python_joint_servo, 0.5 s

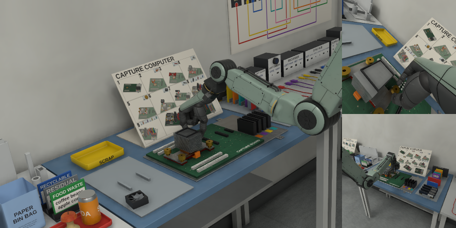R joints -3 22 88 8 -74 -12, 710 79 861, -1 1 -100, 96 27 -1, 15, tips 20 33 148, 20 79 150, 8 54 87, -14 48 80. Torso joints 658. Base. Camera -389 1007 1493, 74 -56 -36, -63 -76 -11
arm.servo_j([-0.050, 0.381, 1.540, 0.146, -1.298, -0.218])
arm.gripper.move(0.015)
arm.move_thumb(0.020, 0.033, 0.148)
arm.move_index(0.020, 0.079, 0.150)
arm.move_middle(0.008, 0.054, 0.087)
arm.move_ring(-0.014, 0.048, 0.080)
torso.move(0.658)
base.move(0.000, 0.000, 0.000)

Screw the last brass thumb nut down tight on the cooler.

arm.servo_j([-0.050, 0.388, 1.564, 0.144, -1.329, -0.213])
arm.move_thumb(0.020, 0.032, 0.148)
arm.move_index(0.020, 0.081, 0.150)
arm.move_middle(0.008, 0.052, 0.090)
